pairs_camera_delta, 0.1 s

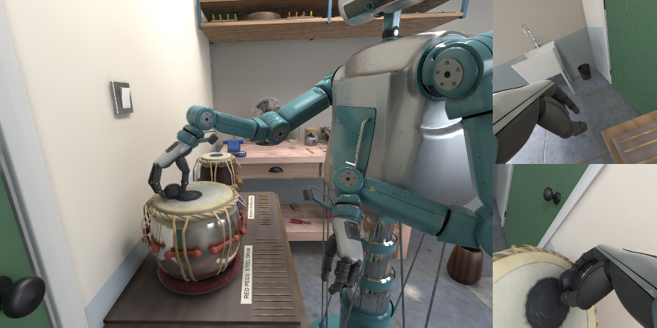R -209 73 670, 2 96 26, -88 15 -46, 41, tips 14 17 124, 21 74 125, 4 74 125. L 178 253 509, -32 92 22, -11 -27 96, 11, tips 15 -29 125, 15 -65 126, 6 -44 74. Base. Camera 526, -3 -96 -27

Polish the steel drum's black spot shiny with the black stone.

R: position x=+5 y=+10 z=+0 rotation rx=+0.5 ry=+0.2 rz=-0.4 grip=-15 thumb thumb_x=+6 thumb_y=+42 thumb_z=-14 index index_x=-1 index_y=-26 index_z=-8 middle middle_x=+1 middle_y=-14 middle_z=-4 | L: position x=-2 y=+1 z=-1 rotation rx=+0.1 ry=+0.0 rz=-0.1 grip=-1 thumb thumb_x=+0 thumb_y=+0 thumb_z=+0 index index_x=+0 index_y=+0 index_z=+0 middle middle_x=+0 middle_y=+0 middle_z=+0 | base forward=+0 left=+0 turn_left=+0.0
